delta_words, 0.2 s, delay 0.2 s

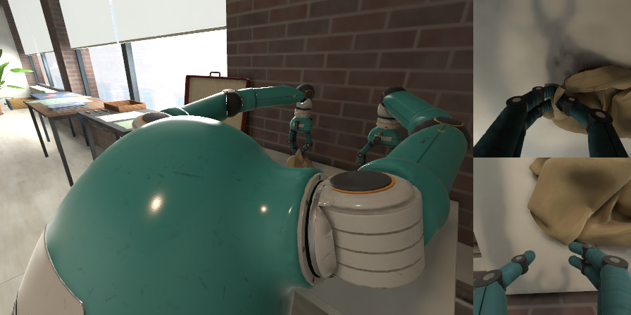R 473 334 703, 0 100 -1, -73 1 69, 50, tips 0 -34 146, 12 33 146, -12 33 146. L 257 341 897, -1 100 0, 72 0 -69, 0, tips 0 14 145, 12 -2 147, -12 -3 146. Base. Camera 552, 0 38 92, 100 0 0

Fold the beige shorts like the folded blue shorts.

R right 0 tipaway 0 close 1t500500499i500500500m500500500 L left 5 up 24 away 5 tipaway 0t500478489i500518490m500515491
